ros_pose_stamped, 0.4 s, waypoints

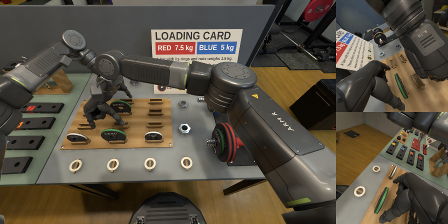R 388 211 910, -25 -15 -96, 0 99 -16, 69, tips 15 -12 123, 15 101 125, 7 43 74, -10 40 66, -22 39 60. L 526 202 913, -25 0 -97, 0 100 0, 71, tips 15 12 123, 15 -105 124, 7 -44 74, -10 -40 66, -21 -39 60. Base. Head -2 47. Camera 116 0 1322, 61 -2 -79, -3 -100 1
right_pose: {position: {x: 0.3876, y: 0.2109, z: 0.9096}, orientation: {x: -0.012, y: -0.989, z: 0.078, w: 0.126}}
right_gripper: {position: 0.0692}
right_thumb: {thumb_x: 0.0150, thumb_y: -0.0121, thumb_z: 0.1229}
right_index: {index_x: 0.0151, index_y: 0.1010, index_z: 0.1252}
right_middle: {middle_x: 0.0065, middle_y: 0.0433, middle_z: 0.0738}
right_ring: {ring_x: -0.0100, ring_y: 0.0404, ring_z: 0.0660}
right_little: {little_x: -0.0217, little_y: 0.0392, little_z: 0.0595}
left_pose: {position: {x: 0.5263, y: 0.2022, z: 0.9129}, orientation: {x: 0.001, y: -0.992, z: 0.000, w: 0.128}}
left_gripper: {position: 0.0714}
left_thumb: {thumb_x: 0.0155, thumb_y: 0.0119, thumb_z: 0.1232}
left_index: {index_x: 0.0147, index_y: -0.1055, index_z: 0.1237}
left_middle: {middle_x: 0.0065, middle_y: -0.0436, middle_z: 0.0738}
left_ring: {ring_x: -0.0097, ring_y: -0.0403, ring_z: 0.0660}
left_little: {little_x: -0.0214, little_y: -0.0391, little_z: 0.0597}
base: {forward: 0.0000, left: 0.0000, turn_left: 0.000}
head: {pan: -0.032, tilt: 0.819}

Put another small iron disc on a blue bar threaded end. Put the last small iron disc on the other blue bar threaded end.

right_pose: {position: {x: 0.3766, y: 0.2004, z: 0.8687}, orientation: {x: -0.012, y: -0.990, z: 0.074, w: 0.122}}
right_gripper: {position: 0.0696}
right_thumb: {thumb_x: 0.0150, thumb_y: -0.0124, thumb_z: 0.1227}
right_index: {index_x: 0.0151, index_y: 0.1048, index_z: 0.1241}
right_middle: {middle_x: 0.0066, middle_y: 0.0432, middle_z: 0.0733}
right_ring: {ring_x: -0.0100, ring_y: 0.0404, ring_z: 0.0661}
right_little: {little_x: -0.0214, little_y: 0.0393, little_z: 0.0596}
left_pose: {position: {x: 0.5160, y: 0.1987, z: 0.8688}, orientation: {x: 0.001, y: -0.992, z: 0.001, w: 0.124}}
left_gripper: {position: 0.0710}
left_thumb: {thumb_x: 0.0155, thumb_y: 0.0119, thumb_z: 0.1233}
left_index: {index_x: 0.0146, index_y: -0.1047, index_z: 0.1241}
left_middle: {middle_x: 0.0065, middle_y: -0.0437, middle_z: 0.0736}
left_little: {little_x: -0.0213, little_y: -0.0391, little_z: 0.0591}
base: {forward: 0.0000, left: 0.0001, turn_left: 0.000}
